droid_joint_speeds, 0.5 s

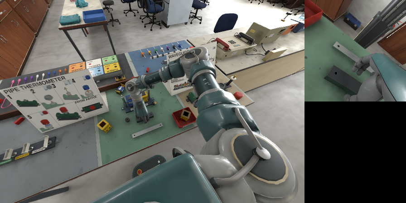R joints 82 31 -116 91 -65 79 55, 395 -98 39, 0 0 -100, -100 6 0, 54, tips 15 12 125, 24 81 126, 6 81 126, -10 40 66, -21 39 59. Torso joints 799. Base. Head -24 57. Camera 118 -32 657, 49 -22 -84, -41 -91 0

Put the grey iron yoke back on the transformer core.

[-0.02, -0.03, -0.04, -0.05, 0.00, -0.04, -0.03, 0.57, 0.000, 0.009, -0.001, 0.000, -0.006, -0.001, 0.000, -0.006, -0.001, 0.000, 0.000, 0.000, 0.000, 0.000, 0.000, -0.002, 0.000, 0.000, 0.000, 0.00, 0.00]
